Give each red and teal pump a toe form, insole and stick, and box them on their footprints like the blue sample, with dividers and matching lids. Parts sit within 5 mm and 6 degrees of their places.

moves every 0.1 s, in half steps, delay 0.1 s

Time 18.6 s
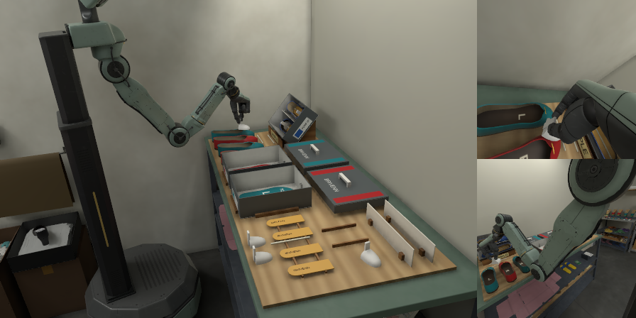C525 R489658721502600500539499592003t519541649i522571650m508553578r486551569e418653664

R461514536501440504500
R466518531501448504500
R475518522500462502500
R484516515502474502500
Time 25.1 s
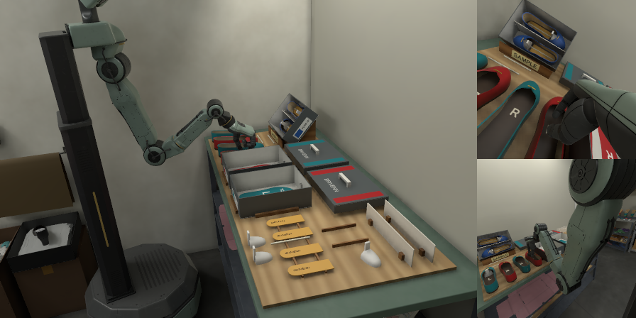C525 R496676657499599512599499512006t519538649i521574651m508553590r486548580e394666642

R501526504500498502500
R498528510
R496522517
R495512521
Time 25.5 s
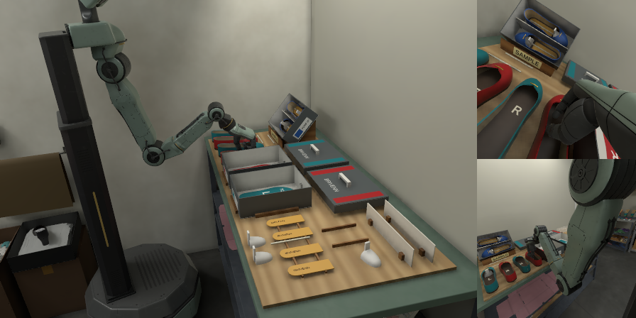C525 R495680658498599512599500513006t519538649i521574651m508553590r486548580e392666642

R495504521
R495500521t500501500
R497500519i499500499
R499498504
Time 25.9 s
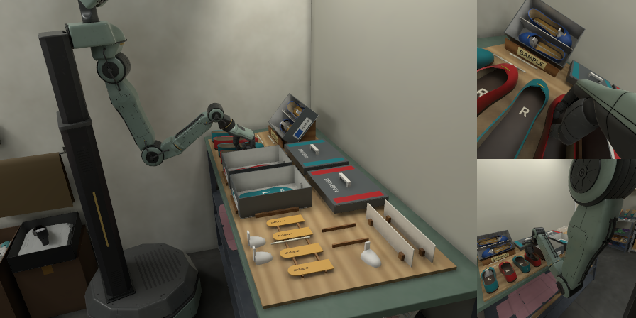C525 R494681663498599512599500513006t519539649i521574651m508553590r486548580e391667643

R501494492t501500499
R503494491
R501498496
R500500498498500500500
